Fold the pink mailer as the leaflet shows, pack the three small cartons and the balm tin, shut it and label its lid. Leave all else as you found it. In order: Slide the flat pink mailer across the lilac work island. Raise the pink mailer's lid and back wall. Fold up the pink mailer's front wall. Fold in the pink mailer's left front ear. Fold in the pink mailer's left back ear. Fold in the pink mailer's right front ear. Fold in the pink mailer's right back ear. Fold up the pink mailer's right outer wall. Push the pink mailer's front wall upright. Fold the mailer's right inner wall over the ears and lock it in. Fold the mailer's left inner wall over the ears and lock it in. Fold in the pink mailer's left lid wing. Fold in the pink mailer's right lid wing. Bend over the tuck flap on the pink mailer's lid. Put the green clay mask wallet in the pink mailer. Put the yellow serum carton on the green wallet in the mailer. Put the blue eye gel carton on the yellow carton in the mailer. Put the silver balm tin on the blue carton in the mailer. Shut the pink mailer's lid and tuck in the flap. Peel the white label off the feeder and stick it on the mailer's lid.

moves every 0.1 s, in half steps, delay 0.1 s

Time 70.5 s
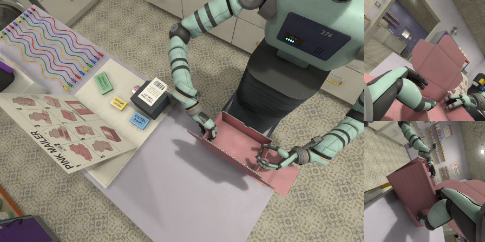C570 R511678297498589455578473443012t512529602i524553605m503554606e486650400 L557667277413503550550506586033t513483604i517437605m504438605e667687313

R509500496517498523500t500501500i502499500m500499500 Lm499496501
R510502494527498535500i501498499
R511504492528500540500
R508502493523500533500t503511498i493493498m500495498 Lt487506499
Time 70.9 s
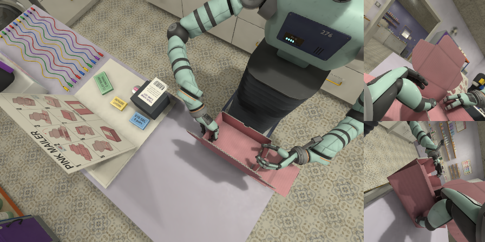C570 R511679296481593468581497442017t511525603i526554605m503554606e484642391 L557667277413503550550506586034t513483604i517437605m504437606e667687313

R505500496514500516500t504526491i491486496m500490496
R501500498504500505500t506538480i492478491m501487493
Rm501490495
R504498500497500494500i498480491m501490496
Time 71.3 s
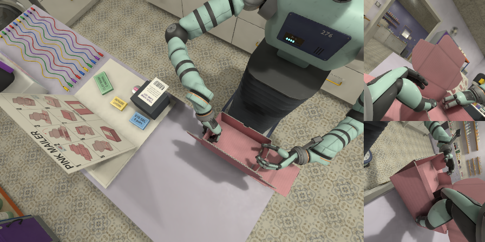C570 R511679296470592476580511442008t510528603i517549604m504549604e484639388 L557667277413503550550506586035t512485605i517437605m504437606e667687313

R504494500488500484500i501480491m500490496
R502494501481498476500 Lt488504499m498497500
R502494501480498474500i499482491m500490495
R502494501481500472500i499481490
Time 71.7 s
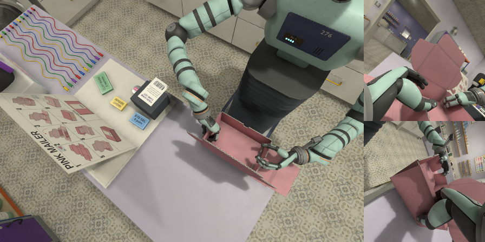C570 R511679297482593467581495442007t509530603i517549604m503549605e484644394 L557667277413504550550506586035t512485605i517437605m504437605e667687313

R500496500479500471500 Lt488503498
R500496500483500477500t509531483i500480489m501488493
Rt509530484i498481491
Lm499497500
